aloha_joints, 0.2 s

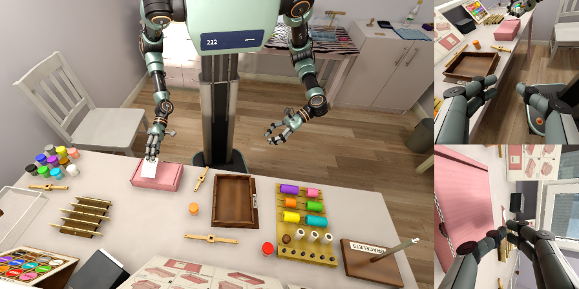R joints -53 13 109 -107 -25 128, 294 -363 120, 89 -29 -35, 33 -11 94, 0, tips 0 -7 146, 12 7 147, -12 6 147. L joints -28 28 112 83 -71 -12, 296 150 152, 11 -84 -54, -98 0 -21, 29, tips 0 24 145, 12 -23 147, -12 -23 146. Torso joints 805. Base. Camera 888 -198 817, -66 13 -74, 18 98 1
[-0.486, 0.488, 1.952, 1.453, -1.231, -0.205, 0.23, 0.000, 0.024, 0.145, 0.012, -0.023, 0.147, -0.012, -0.023, 0.146, -0.918, 0.233, 1.906, -1.870, -0.433, 2.230, 0.00, 0.000, -0.007, 0.146, 0.012, 0.007, 0.147, -0.012, 0.006, 0.147, 0.805, 0.000, 0.000, 0.000]

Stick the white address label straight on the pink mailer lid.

[-0.486, 0.488, 1.952, 1.452, -1.231, -0.205, 0.23, 0.000, 0.023, 0.145, 0.012, -0.022, 0.147, -0.012, -0.023, 0.146, -0.916, 0.235, 1.908, -1.861, -0.433, 2.222, 0.00, 0.000, -0.002, 0.144, 0.012, 0.002, 0.145, -0.012, 0.001, 0.145, 0.805, 0.000, 0.000, 0.000]
